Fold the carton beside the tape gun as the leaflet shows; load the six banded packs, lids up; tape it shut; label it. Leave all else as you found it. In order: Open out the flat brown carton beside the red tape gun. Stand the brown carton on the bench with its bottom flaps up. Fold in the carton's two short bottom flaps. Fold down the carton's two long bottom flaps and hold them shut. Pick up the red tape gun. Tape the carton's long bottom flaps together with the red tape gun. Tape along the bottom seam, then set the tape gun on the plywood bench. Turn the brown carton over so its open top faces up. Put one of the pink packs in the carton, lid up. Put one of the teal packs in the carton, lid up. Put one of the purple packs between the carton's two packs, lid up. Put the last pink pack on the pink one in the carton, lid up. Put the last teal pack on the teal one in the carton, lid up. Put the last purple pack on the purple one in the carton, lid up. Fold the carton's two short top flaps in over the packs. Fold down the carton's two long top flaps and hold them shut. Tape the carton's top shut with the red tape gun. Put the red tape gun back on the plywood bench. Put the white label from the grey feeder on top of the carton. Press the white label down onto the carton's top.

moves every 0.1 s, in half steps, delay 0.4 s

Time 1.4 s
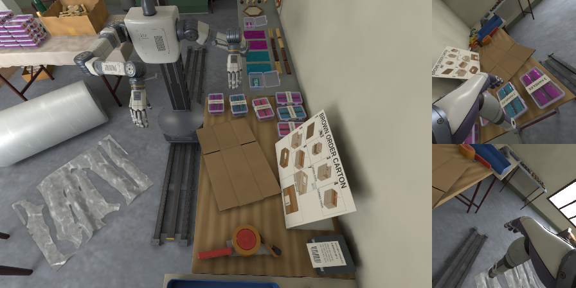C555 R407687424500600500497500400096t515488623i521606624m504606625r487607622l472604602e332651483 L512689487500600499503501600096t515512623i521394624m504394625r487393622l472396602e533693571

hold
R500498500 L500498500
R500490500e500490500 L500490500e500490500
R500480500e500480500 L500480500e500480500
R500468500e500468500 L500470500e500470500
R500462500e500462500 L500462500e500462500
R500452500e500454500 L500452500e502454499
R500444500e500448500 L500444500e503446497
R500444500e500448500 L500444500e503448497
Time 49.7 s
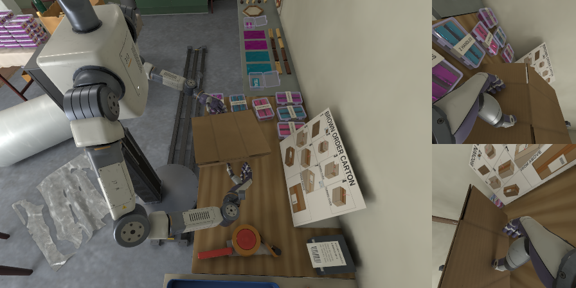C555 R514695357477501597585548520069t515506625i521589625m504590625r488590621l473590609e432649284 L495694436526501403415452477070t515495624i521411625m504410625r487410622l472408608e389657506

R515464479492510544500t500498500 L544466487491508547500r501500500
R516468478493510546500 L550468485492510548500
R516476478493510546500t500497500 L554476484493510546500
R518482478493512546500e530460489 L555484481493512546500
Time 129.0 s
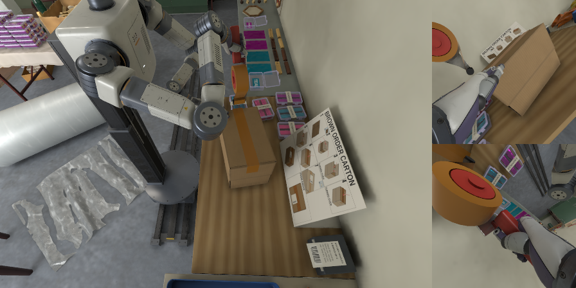C555 R529615443595519524470578555000t549570602i516534580m505531578r492525576l483524575e489615347 L483690413535593488412537530030t556396574i527356597m504346602r482355597l460377585e469654507

R523514395549520552500 Lm500516515
R518518394551522552500
R510524395551522552500
R502532397549524552500
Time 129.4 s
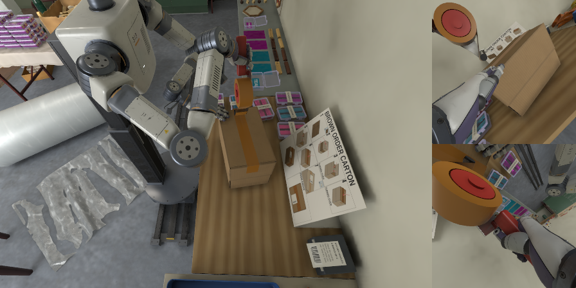C555 R533614418593527524465563569000t549570602i516534580m505531578r492525576l483524575e472617320 L483690413535593488412537529029t556396574i527357597m504347602r482355597l460377585e469654507

R495544399547524553500
R490552403547526553500
R486560404547528553500
R483566407548530555500
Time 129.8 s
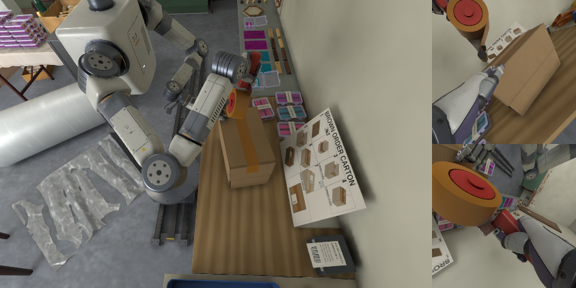C555 R535618400586546524461528588000t549570602i516534580m505531578r492525576l483524575e460619310 L483690413535593488412537529029t556396574i527357597m504347602r482355597l460377585e469654507

R480570412545532553500
R479572415545534553500
R479570416545538551500
R480570418543540552500
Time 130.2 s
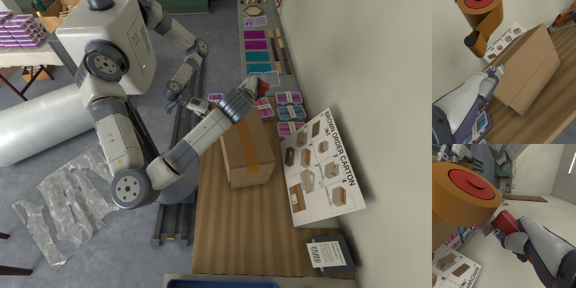C555 R532630379570566529477481596000t549570602i516534580m505531578r492525575l483524575e438621300 L483690413535593488412537529030t556396574i527357597m504346602r482355597l460377585e469654507

R480568420540544551500
R483566422540546549500 Li499504505
R485562423539548547500
R488550439530540537500
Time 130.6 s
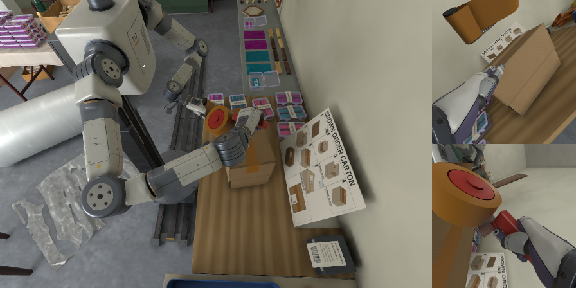C555 R527644362554576537510451586000t549570602i516534580m505531578r492525575l483524575e424619296 L483690413535593488412537529030t556396574i527357597m504346602r482355597l460377585e469654507

R494528466517522522500 Lr500503503
R499508490 Li500504504
Lm500517516
R502498501501500504500
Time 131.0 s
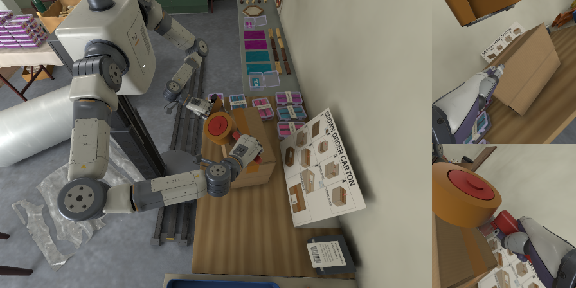C555 R523656348542580543550440563000t549570602i516534580m505531578r492525575l483524575e415616294 L483690413535593488412537529030t556396574i527356597m504346602r482355597l460377585e469654507

Li500504505
R500498500503500503500
Lm500517515
Li500505505
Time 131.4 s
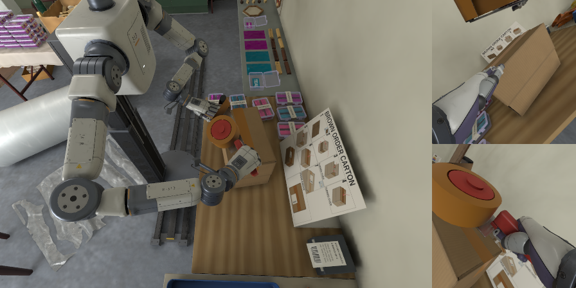C555 R523659345540580544557441557000t549570602i516534580m505531578r492525575l483524575e414615294 L483690413535593488412537529030t556396574i527356597m504346602r482355597l460377585e469654507

R502500499503500503500
hold
R499512484510512512500 Li500504504
R494534458520530525500
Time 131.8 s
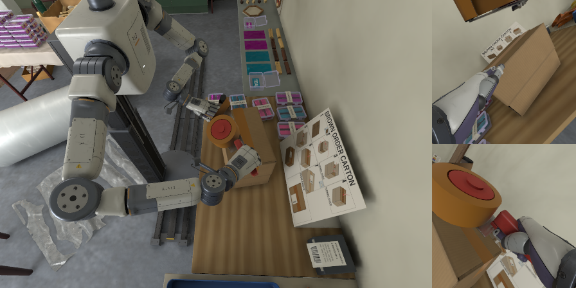C555 R522659345540580544557441557000t549570602i516534580m505531578r492525575l483524575e414615294 L483690413535593488412537529030t556396574i527356597m504346602r482355597l460377585e469654506

R487556435530548537500
R482566426533556540500
R479570425530560539500 Lm499517515
R475574424526560538500
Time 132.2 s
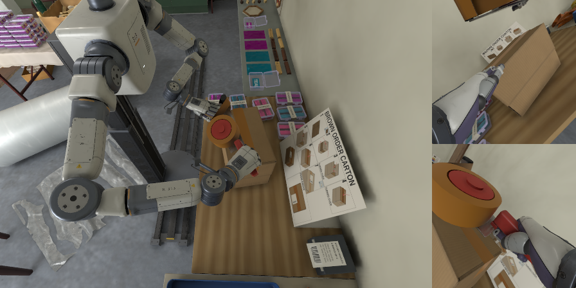C555 R522660344539580545562441552000t549570602i516534580m505531578r492525575l483524575e413615293 L483690413535593488412537529029t556396574i527357597m505347602r482355597l460377585e469654506

R469580426521562535500 L499510504
R464580429516560531500 L499492502i499504504
R456578432510560526500 L499474502r499502503
R449576434505556524500 L499460502r499500501e515488493
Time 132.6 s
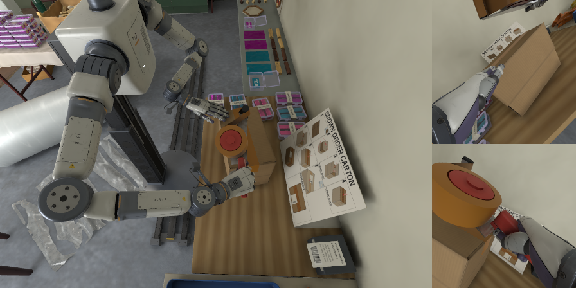C555 R518673330536580547587453513000t549570602i516534580m505531578r492525575l483524575e407613293 L483690413535593488412537529029t556396574i527357597m504347602r482355597l460377585e469654507

R440572439500552521500 L497450489497496518500i500498498r500498498e515492481
R434568440496548520500 L492440459486490536500i501496497m499509507e510502457
R428564442491546519500 L484436440475488549500m500491493r501498498e498514446
R426562441489544518500 L480438439468488553500i500498498m501485487r500499499e490516453
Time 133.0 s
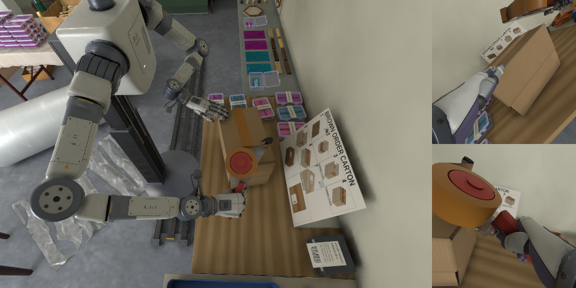C555 R511689315538584540592472472000t549570602i516534580m505531578r492525575l483524574e399616295 L483686413533594490411534530024t556396574i526360601m504355610r482357600l460377585e470653506

R421560444487542519500 L487446456465488550500i500499498
R417552448486540517500e449534532 L503454474459488546500i500498498m501492491r500500499
R412548451484536517500e450532534 L526462496456486540500i500499498m500496496r500500499
R409544454484534515500e452530535 L546468515452484535500
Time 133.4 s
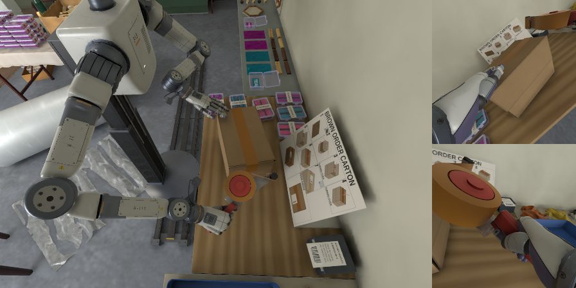C555 R498702303536590525582482445000t549570602i516534580m505531578r492525575l483524574e390620298 L480675405511598481404515522023t556396574i527356597m504359614r482355597l460377585e470655498

R408542457482534518500e455524532 L562472532448482530500
R404540460482534516500e458522534 L570476546445480525500
R402534460482532516500e460520533 L576482557445476519500r500500501
R397530464482530516500e460518535 L579486568444472515500
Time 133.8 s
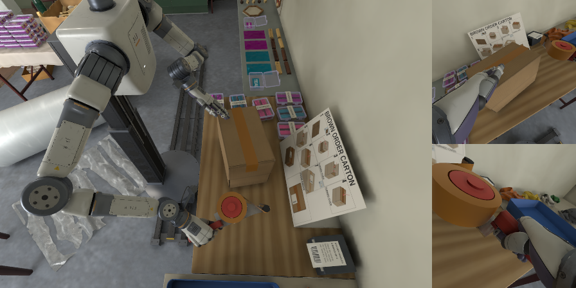C555 R484712293530595509569485429000t549570602i516534580m505531578r492525575l483524574e383625303 L480667400487590459401493515029t556396574i527356597m505348603r482355597l460377585e467657500

R419534472485524513500e472524531 L576498573447470510500
R454546485e492534528 L574508574445468506500
R488552495498504501500e507542525 L567522570445468506500r500500499
R502550501e511540524 L558534568445468506500r500500499
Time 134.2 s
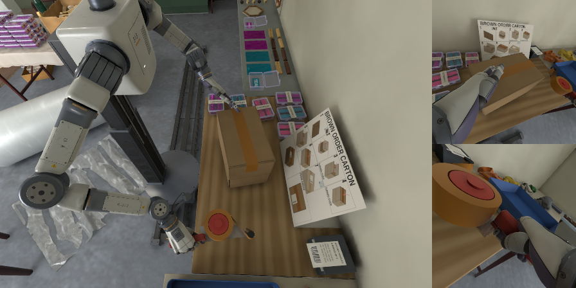C555 R465720284519598492553483417000t549570602i516534580m505531578r492525575l483524574e375629309 L493661406480567429403479507030t556396574i527356596m504346602r482355597l460377585e458657517

R503542503e510534520 L546548570445468506500
R499534504e507526517 L535558573447466505500
R499524502t495515487e505520511 L520550561457472504500
Rl506499492e506514507 L511528530476484503500r500500501
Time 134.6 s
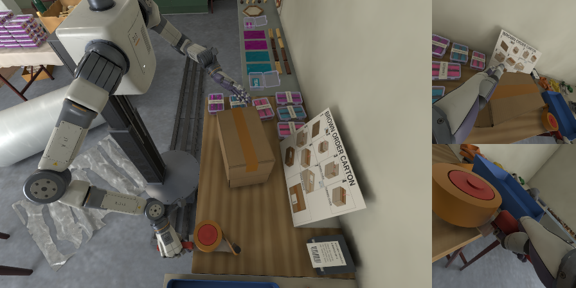C555 R454729280510598483545480413000t549570602i516534580m505531578r492525575l483524574e373635314 L507661419494537407404474496030t556396574i527356596m504346602r482355598l460377585e443658531

R500520500t494513489e504508501
Rt493514488e506504498
hold
Lr500500499
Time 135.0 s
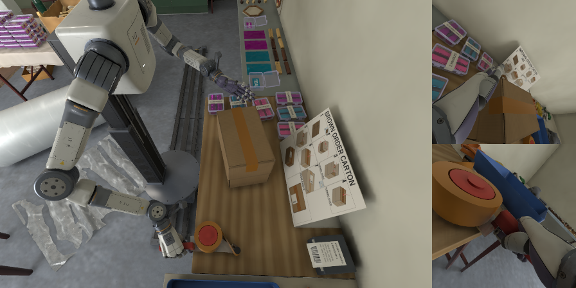C555 R454733280513597482545478413000t548571600i516535580m505531578r492525576l483524575e374640318 L515670434514502401407466486030t556396574i527356596m504346602r482355597l460377585e425661534

hold
L504500493r500500499
L505502490
hold
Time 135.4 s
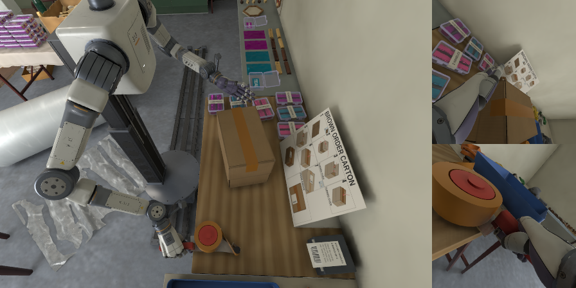C555 R455734280514597482545477413000t547571601i516535580m505531578r492525576l483524575e373640318 L516670434515500401407466486030t556396574i527356596m504346602r482355598l460377585e425661533

hold
hold
R498520499502500506500t495511491i499500497l503500497
Rt498504497i500500499m500500499r500500499l502500498
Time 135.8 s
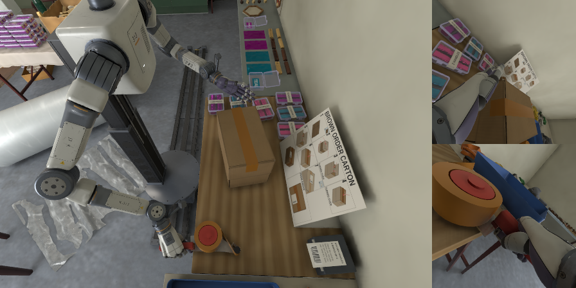C555 R455734280514597482545477413000t547571601i516535580m505531578r492525576l483524575e373640318 L516670433515500401407466486030t556396574i527356596m504346602r482355597l460377585e425662533

Rt500499500i500501500m500501500r501501501l499500500
R498520501t500497501i501502501m500502501r500502501l498501501
Rt500496502i501503502m500503501r500503502l497502502
Rt490464520i505515529m500522529r497524529l491531528
Rt476449524i506541542m500536540r495547540l492554532
